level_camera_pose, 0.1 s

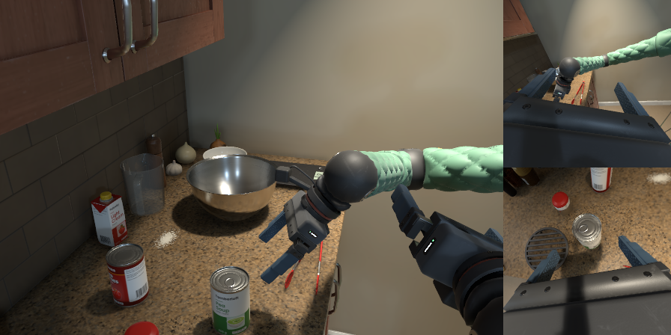R 24 473 647, -66 75 0, -1 0 100, 110. L 222 263 426, 11 7 99, 89 43 -13, 110. Camera 1553, 0 42 91, 100 1 0
R506618412434575500499500600110 L555566356511507599589543487110

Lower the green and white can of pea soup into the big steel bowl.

R502623411434575499499500600110
